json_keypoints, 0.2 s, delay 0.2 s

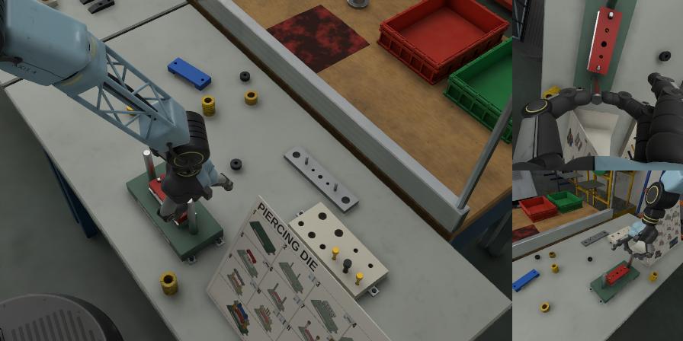R 575 -96 1003, 0 17 -99, 93 37 6, 14, tips 0 -21 157, 30 94 176, 0 16 160, -30 94 176. Base. Camera 389 -820 2118, 26 54 -80, 90 -43 0
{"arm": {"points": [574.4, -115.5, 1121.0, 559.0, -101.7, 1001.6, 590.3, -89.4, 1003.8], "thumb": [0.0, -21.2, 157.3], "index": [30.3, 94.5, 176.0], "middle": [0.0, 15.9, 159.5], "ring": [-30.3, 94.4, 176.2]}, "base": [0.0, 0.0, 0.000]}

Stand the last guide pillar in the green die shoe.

{"arm": {"points": [574.5, -115.5, 1119.7, 559.8, -101.6, 1000.3, 589.6, -89.8, 1002.3], "thumb": [0.0, -22.0, 157.8], "index": [30.3, 94.1, 176.1], "middle": [0.0, 15.8, 160.0], "ring": [-30.3, 94.3, 176.3]}}
